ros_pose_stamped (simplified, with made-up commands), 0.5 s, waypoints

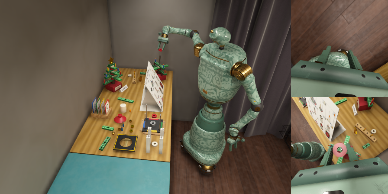R 218 -652 1130, 49 29 -82, 51 -86 0, 42. L 24 339 496, -5 19 -98, 100 2 -4, 54. Base. Camera 1343 1127 1954, -39 -73 -56, -88 47 0
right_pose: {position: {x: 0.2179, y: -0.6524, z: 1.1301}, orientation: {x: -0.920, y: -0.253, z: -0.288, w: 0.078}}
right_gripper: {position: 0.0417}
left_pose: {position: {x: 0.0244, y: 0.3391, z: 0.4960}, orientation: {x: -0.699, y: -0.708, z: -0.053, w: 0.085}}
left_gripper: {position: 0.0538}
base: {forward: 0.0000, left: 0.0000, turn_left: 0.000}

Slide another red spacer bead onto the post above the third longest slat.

right_pose: {position: {x: 0.1767, y: -0.6518, z: 1.1059}, orientation: {x: -0.919, y: -0.257, z: -0.288, w: 0.079}}
right_gripper: {position: 0.0318}
left_pose: {position: {x: 0.0244, y: 0.3392, z: 0.4959}, orientation: {x: -0.699, y: -0.708, z: -0.052, w: 0.085}}
base: {forward: -0.0001, left: 0.0002, turn_left: -0.001}
